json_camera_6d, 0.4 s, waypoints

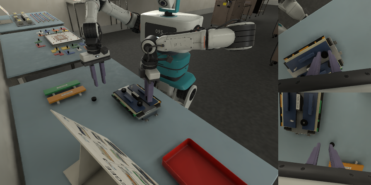R -201 -52 830, 1 81 59, -80 36 -48, 32. L 45 23 782, 0 81 59, 27 56 -78, 26. Base. Camera 1404, 0 -81 -59
{"right": {"position": [-0.201, -0.052, 0.830], "rotation": [0.604, 0.465, -0.648, -0.797, 0.361, -0.484], "gripper": 0.032}, "left": {"position": [0.045, 0.023, 0.782], "rotation": [0.962, -0.163, 0.219, 0.273, 0.562, -0.781], "gripper": 0.026}, "base": [0.000, 0.000, 0.000]}

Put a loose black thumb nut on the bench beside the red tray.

{"right": {"position": [-0.201, -0.052, 0.830], "rotation": [0.604, 0.465, -0.648, -0.797, 0.361, -0.484], "gripper": 0.032}, "left": {"position": [0.084, 0.022, 0.744], "rotation": [0.963, -0.161, 0.217, 0.271, 0.562, -0.781], "gripper": 0.016}, "base": [0.000, 0.000, 0.000]}
